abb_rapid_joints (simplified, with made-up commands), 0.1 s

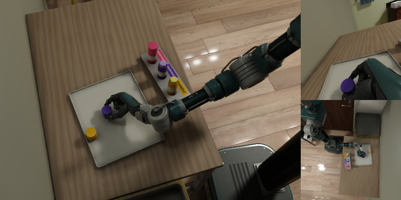R joints 21 6 -22 60 -53 -57 155, 664 -213 861, 82 0 -57, 0 -100 0, 19, tips 15 23 124, 15 70 125, 6 44 71, -10 40 63, -21 40 57. Torso joints 861. Camera 615 297 1896, -9 -45 -89, -99 16 2
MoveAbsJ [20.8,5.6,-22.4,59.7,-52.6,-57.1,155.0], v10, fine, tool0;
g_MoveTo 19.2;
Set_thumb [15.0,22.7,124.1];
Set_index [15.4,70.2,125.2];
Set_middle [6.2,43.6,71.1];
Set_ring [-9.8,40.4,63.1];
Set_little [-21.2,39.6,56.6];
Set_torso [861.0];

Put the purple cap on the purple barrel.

MoveAbsJ [18.7,7.6,-22.4,68.2,-48.8,-60.6,149.5], v400, fine, tool0;
g_MoveTo 3.9;
Set_thumb [16.1,31.7,123.3];
Set_index [16.3,62.5,124.5];
Set_middle [6.2,43.6,68.1];
Set_ring [-9.8,40.5,61.3];
Set_little [-21.2,40.2,54.7];
